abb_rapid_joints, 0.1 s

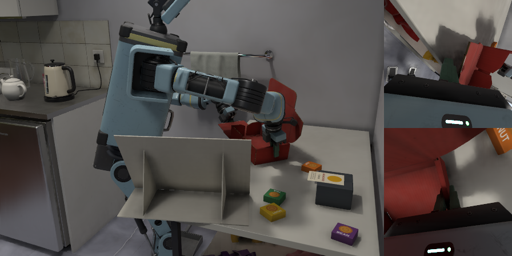R joints 98 35 -107 93 77 -54 51, 520 -150 42, 17 19 -97, 21 -96 -15, 9. L joints 24 42 -23 106 70 -56 37, 447 209 19, 34 -63 -70, 15 -70 70, 0. Torso joints 476. Base. Camera -4 -1497 641, 12 94 -32, 99 -14 -3
T_ROB_R: MoveAbsJ [97.6,35.4,-107.1,92.8,76.9,-53.6,50.7], vmax, fine, tool0;
T_ROB_R: g_MoveTo 8.7;
T_ROB_L: MoveAbsJ [24.1,42.3,-23.4,106.1,70.0,-56.4,36.7], vmax, fine, tool0;
T_ROB_L: g_MoveTo 0.0;
Set_torso [476.4];
Set_base [0.0,0.0,0.0];

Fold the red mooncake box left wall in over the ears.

T_ROB_R: MoveAbsJ [99.9,31.8,-110.3,93.0,73.5,-57.1,55.8], vmax, fine, tool0;
T_ROB_R: g_MoveTo 0.2;
T_ROB_L: MoveAbsJ [25.0,42.4,-22.9,108.6,69.7,-57.4,39.6], vmax, fine, tool0;
T_ROB_L: g_MoveTo 0.3;
Set_base [0.1,0.0,0.0];
